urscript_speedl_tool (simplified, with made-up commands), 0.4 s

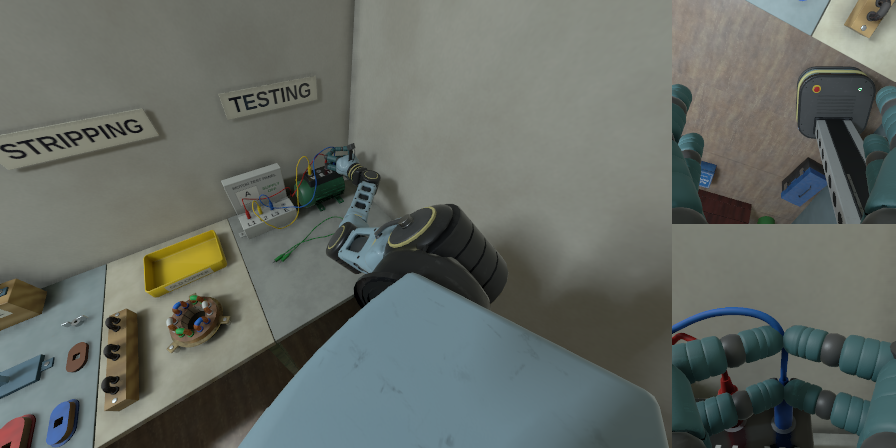R -12 468 766, -55 -1 84, 84 -1 55, 0, tips 19 -8 108, 19 7 108, -19 7 107, -19 -7 108. L -521 371 -106, 0 100 0, 55 0 84, 112, tips 19 66 131, 19 -66 131, -19 -66 131, -19 66 131. Base. Head -57 49. Camera 662, 0 76 65, 100 0 0

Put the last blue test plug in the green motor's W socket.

right: speedl(in_tool([-0.001, 0.001, 0.000, 0.00, 0.01, -0.01]), a=5)
right: rq_move(223)
right: set_thumb([0.000, -0.047, 0.016])
right: set_index([0.000, 0.060, 0.028])
right: set_middle([0.000, 0.055, 0.027])
right: set_ring([0.000, -0.055, 0.028])
left: speedl(in_tool([-0.001, 0.000, 0.000, 0.00, 0.00, 0.00]), a=5)
left: rq_move(0)
left: set_thumb([0.000, 0.000, 0.000])
left: set_index([0.000, 0.000, 0.000])
left: set_middle([0.000, 0.000, 0.000])
left: set_ring([0.000, 0.000, 0.000])
set_base([0.000, 0.000, 0.000])
set_head([0.00, 0.00])
